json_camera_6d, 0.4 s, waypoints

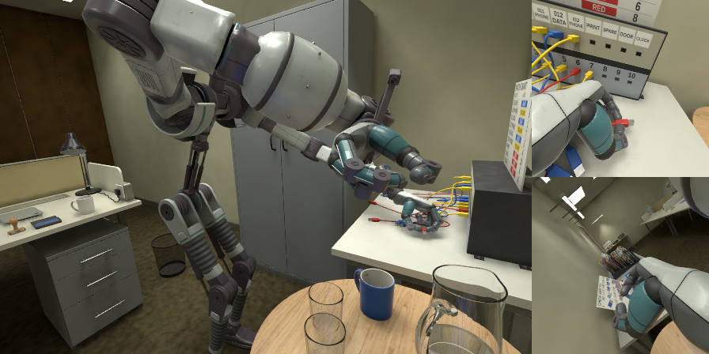R 170 10 300, 36 52 -77, -93 15 -33, 7, tips 24 39 133, 26 78 135, 9 54 93. L 559 197 927, -13 88 -47, -96 0 27, 0, tips 25 -43 133, 28 -71 136, 9 -54 80. Base. Camera 1251, -7 -97 -24
{"right": {"position": [0.170, 0.010, 0.300], "rotation": [0.059, -0.838, -0.543, -0.931, 0.151, -0.333], "gripper": 0.007, "thumb": [0.024, 0.039, 0.133], "index": [0.026, 0.078, 0.135], "middle": [0.009, 0.054, 0.093]}, "left": {"position": [0.559, 0.197, 0.927], "rotation": [-0.236, -0.483, -0.843, -0.964, 0.005, 0.267], "gripper": 0.000, "thumb": [0.025, -0.043, 0.133], "index": [0.028, -0.071, 0.136], "middle": [0.009, -0.054, 0.080]}, "base": [0.000, 0.000, 0.000]}

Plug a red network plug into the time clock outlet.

{"right": {"position": [0.170, 0.010, 0.300], "rotation": [0.058, -0.838, -0.543, -0.931, 0.151, -0.333], "gripper": 0.007, "thumb": [0.024, 0.039, 0.133], "index": [0.026, 0.078, 0.135], "middle": [0.009, 0.054, 0.092]}, "left": {"position": [0.544, 0.143, 0.900], "rotation": [0.023, -0.461, -0.887, -0.986, -0.155, 0.054], "gripper": 0.000, "thumb": [0.026, -0.063, 0.123], "index": [0.031, -0.052, 0.124], "middle": [0.009, -0.055, 0.080]}, "base": [0.000, 0.000, 0.000]}
